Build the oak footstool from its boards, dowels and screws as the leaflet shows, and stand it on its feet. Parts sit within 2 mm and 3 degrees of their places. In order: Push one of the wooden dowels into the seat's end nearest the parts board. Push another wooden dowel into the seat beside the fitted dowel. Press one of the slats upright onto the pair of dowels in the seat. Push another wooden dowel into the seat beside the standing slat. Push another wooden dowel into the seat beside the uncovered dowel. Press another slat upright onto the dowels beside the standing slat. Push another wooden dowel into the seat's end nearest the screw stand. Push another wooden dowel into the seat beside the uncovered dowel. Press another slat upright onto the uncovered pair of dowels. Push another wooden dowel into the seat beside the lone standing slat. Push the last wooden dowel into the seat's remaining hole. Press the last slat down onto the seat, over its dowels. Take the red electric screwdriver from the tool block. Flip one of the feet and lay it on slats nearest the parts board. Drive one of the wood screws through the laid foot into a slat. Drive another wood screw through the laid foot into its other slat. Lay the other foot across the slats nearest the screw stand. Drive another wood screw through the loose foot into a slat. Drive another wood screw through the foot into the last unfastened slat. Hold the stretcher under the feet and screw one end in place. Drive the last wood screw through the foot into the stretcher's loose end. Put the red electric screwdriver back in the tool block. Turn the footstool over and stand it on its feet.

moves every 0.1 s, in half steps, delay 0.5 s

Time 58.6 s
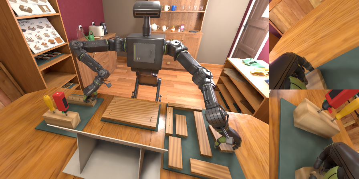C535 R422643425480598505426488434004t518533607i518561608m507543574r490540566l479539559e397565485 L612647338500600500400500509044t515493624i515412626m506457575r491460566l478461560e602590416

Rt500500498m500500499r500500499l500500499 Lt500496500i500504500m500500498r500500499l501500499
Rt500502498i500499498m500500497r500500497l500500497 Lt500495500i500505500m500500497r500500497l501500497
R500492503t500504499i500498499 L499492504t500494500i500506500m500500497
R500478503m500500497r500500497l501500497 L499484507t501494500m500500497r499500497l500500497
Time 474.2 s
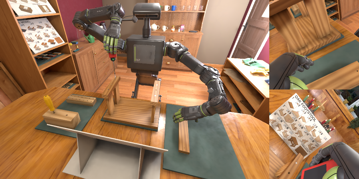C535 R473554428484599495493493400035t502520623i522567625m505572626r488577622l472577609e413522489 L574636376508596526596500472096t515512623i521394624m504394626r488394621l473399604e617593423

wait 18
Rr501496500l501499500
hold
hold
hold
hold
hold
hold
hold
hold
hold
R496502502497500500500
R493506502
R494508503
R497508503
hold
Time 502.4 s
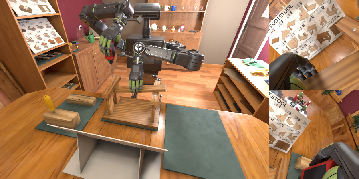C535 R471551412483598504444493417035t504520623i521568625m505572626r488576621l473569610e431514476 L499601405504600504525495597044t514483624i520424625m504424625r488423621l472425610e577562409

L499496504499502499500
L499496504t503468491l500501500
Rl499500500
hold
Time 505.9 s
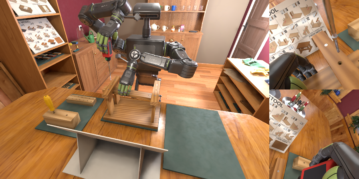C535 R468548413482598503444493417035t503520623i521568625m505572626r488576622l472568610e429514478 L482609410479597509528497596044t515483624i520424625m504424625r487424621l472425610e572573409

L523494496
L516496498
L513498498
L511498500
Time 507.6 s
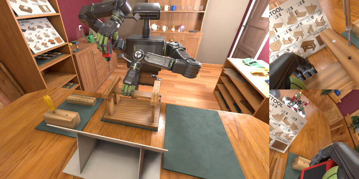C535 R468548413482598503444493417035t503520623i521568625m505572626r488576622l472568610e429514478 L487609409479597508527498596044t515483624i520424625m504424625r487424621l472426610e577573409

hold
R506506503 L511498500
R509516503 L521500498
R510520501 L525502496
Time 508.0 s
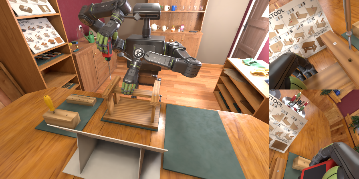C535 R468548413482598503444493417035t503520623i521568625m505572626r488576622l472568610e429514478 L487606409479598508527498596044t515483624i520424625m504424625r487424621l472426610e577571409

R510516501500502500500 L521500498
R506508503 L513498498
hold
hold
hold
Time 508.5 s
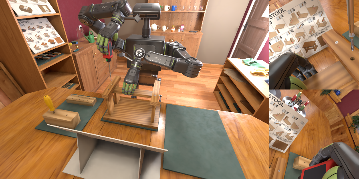C535 R468551413482598503444492417035t503520623i521568625m505572626r488576622l472568610e429515477 L490607408479598507527499596044t515483624i520424625m504424625r487424621l472425610e581572409

Lt499468491i501518496r501502500l499501500
R500500503
R499506501
R497510503501500499500
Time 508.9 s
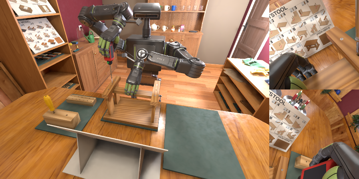C535 R469553413482598503444493418035t503520623i521568625m505572626r488576622l472568610e429515476 L492607408479597508527498596044t515483624i520424625m504424625r487424621l472426610e582572409

R497510503 Ll500502500
R500506503
hold
hold
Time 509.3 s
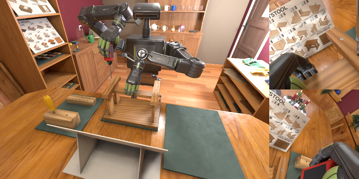C535 R469554413482598503444493418035t503520623i521568625m505572626r488576622l472568610e428516476 L492607408479597508527498596044t515483624i521424625m504424625r488424621l472426610e582572409

hold
R501502501e500496503
R501510501499500501500
R503516503
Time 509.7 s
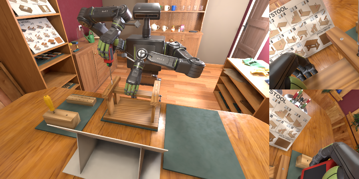C535 R468556413483599504443494418035t503520623i521568625m505572626r488576622l472568610e427517476 L492607408479598507527498596044t515483624i521424625m504425625r488424621l472426610e582572409

R503518503
R500514503
R500508503
R500506503
R501504501
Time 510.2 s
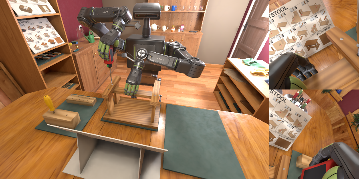C535 R469559413483598503444493418035t503520623i521568625m505572626r488576622l472568610e427517476 L492607408479598507527498596044t515483624i521424625m504424625r488424621l472426610e582572409

R503506503
R502508504
R502508504
R502510504
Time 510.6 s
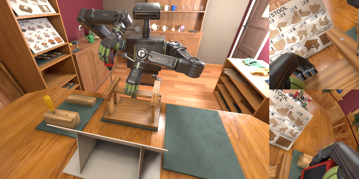C535 R468562413483598503444493418035t503520623i521568625m505572626r488576622l472568610e427518475 L492607408479598507527498596044t515483624i521424625m504424625r488424621l472426610e582572409

R502512504 Lm501511496l501502500
R500512503
R500514506
R500520506i500487496r500495499
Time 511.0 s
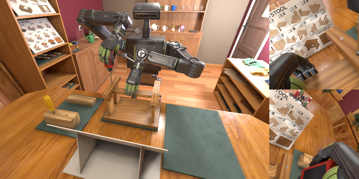C535 R468564413483598503444492418035t503520623i521568625m505572626r488576622l472568610e426518475 L492608408480598508527498596044t515484624i521424625m504425625r488424621l472426610e582572409

R499522504
R499524504t514532491i499487496m499490497r500496499l500498500
R499526504
hold
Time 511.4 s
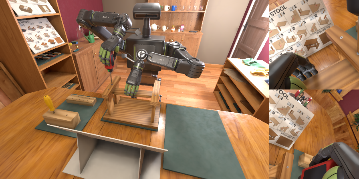C535 R469565413482598502444492418035t503520623i521568625m505572626r488576622l472568610e426519475 L492608408479598507527499596044t514484624i521424626m504424625r488424621l472426609e582573409

Rl501501500
hold
Lt502468491i499518496r499502500l500501500
hold
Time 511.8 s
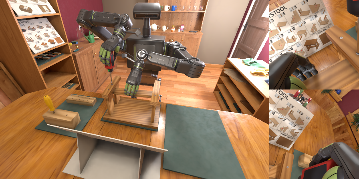C535 R469565413482598502444491418035t505520623i521568625m505572626r487576621l472567610e426519475 L492608408479598507527499596044t513484624i522424626m505424625r488424621l472426609e582573409

Rl500499499
hold
L499496501
hold
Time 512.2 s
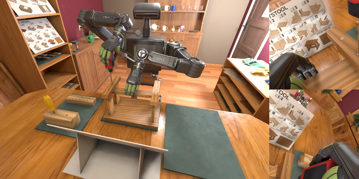C535 R469565413482598502444491418036t506520623i521569625m504572626r487576621l473568610e426519474 L492607408479597507527499596044t513484624i521424626m505424625r488424622l472426610e582573409

hold
hold
hold
hold
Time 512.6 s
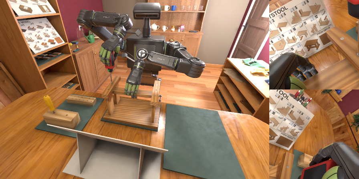C535 R469565413482598502444491418036t506520623i521569625m504572626r487576621l473566609e426519474 L492607408479597507527499596044t513483624i521424625m504424625r487424622l472425609e582572409

Lt503468491r501503500
hold
hold
hold
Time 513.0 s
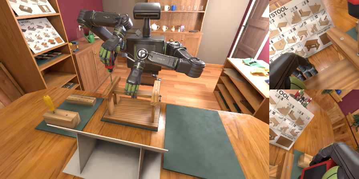C535 R469565413481598502444491418035t505520623i521569625m504572626r487576621l472567609e426519474 L492607408479597507527499596044t513483624i521424625m504424625r487424622l472425609e582572409

hold
hold
hold
Lt504467491m500511497l499501500
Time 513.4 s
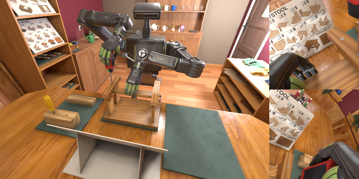C535 R469565413481598502444491417035t505520623i521568625m504572626r487576621l472567609e426519474 L492607408479597507527499596044t514483624i521424625m505424625r488424622l472426609e582572409

hold
hold
hold
Ll500502500
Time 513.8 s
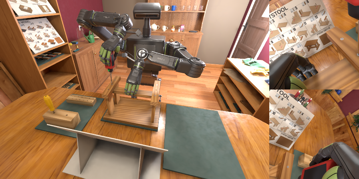C535 R469565413481598502444491417035t505520623i521568625m504572626r487576621l472567609e426519474 L492607408479597507527499596044t514483624i521424625m505424625r488424622l472426609e582572409

hold
hold
hold
hold
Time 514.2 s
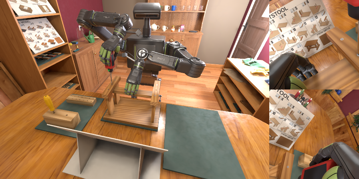C535 R469565413481598502445491417035t505520623i521568625m505572626r487576621l472567609e426519475 L492607408479597507527499596044t514483624i521424625m504424625r488424622l472426609e582572409

hold
hold
hold
hold
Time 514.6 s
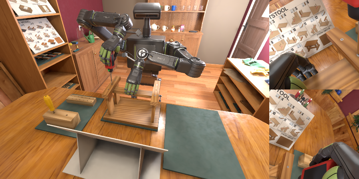C535 R469565413481598502445491417035t505520623i521568625m505572626r487576621l472567609e426519475 L492607408479597507528499596044t514483624i521424625m504424625r488424622l472426610e582572409

hold
Rr500496500
Lt505467491r500503499l501502500
hold
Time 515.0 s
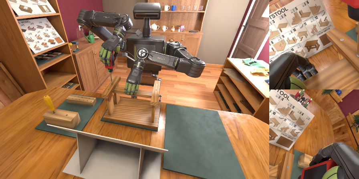C535 R469565413481598502445491417035t504520623i521568625m505573626r487577621l472567609e426519475 L492606408478597507528499596044t514483624i521424625m504424625r488424622l472426609e582572409

hold
hold
hold
hold
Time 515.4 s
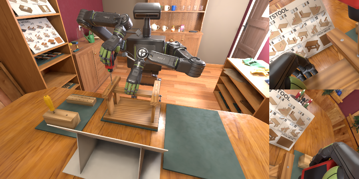C535 R469565413481598501445491417035t503520623i521568625m505573626r487577621l472567609e426519475 L492606408479597507528499596044t514483624i521424625m504424625r488424622l472426609e582572409

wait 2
R494506500
R496486499
R497468497e509488508
R500458497t507532491i499485496e509484511 Le500498500
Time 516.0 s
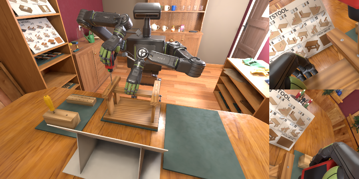C535 R469565413481598501446491417035t503520623i521568625m505573626r487577621l472567609e426519475 L492606408479597507528499596044t514483624i521424625m504424625r488424622l472427609e582572409

R501470501t503531491i499483495r501497500
R500486503
Rt501531491l501499500
hold
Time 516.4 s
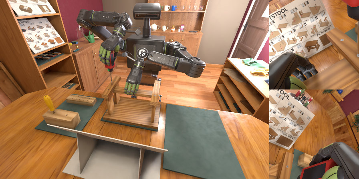C535 R468563413482598503444493417036t511520624i521570625m504572626r487575621l472567609e427518475 L492606408479597507528499596044t514484624i521425625m504425625r488425621l472427609e583572409

Rt501531490
hold
Rt500531490l501500500
R497498503
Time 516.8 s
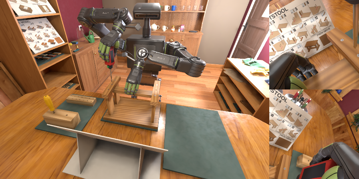C535 R469559412483598503444493418036t510520624i521570625m504572626r488574622l473567609e427517476 L492606408479597507528499596044t514484624i521425625m504425625r488425621l472427609e583571409

hold
hold
hold
R469490510500490500500t501531491 Lt503483497i499509498m500505499r500501500l500501500
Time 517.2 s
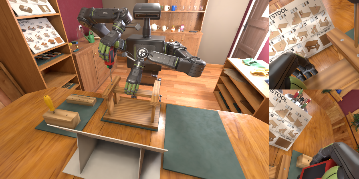C535 R469559412483598503444493418036t508520624i521570625m504572626r488575622l473566609e427517476 L492606408479597507528499596044t514484624i521425625m504425625r488425621l472427609e583571409

R437486520501480499500 Lt499500500i500501500m500501500r500501500l500500501
R410486528501478499500 L497508503t500502500i500498500m500498500r500498500l500498500
R402492532501480499500t501531491i500485496l499501500e423544570 Lt500503500i500496500m500495500r500495500l500495500
R403508533500488500500e432548570 Lt501509499i500489500m500489500r500489500l499486499
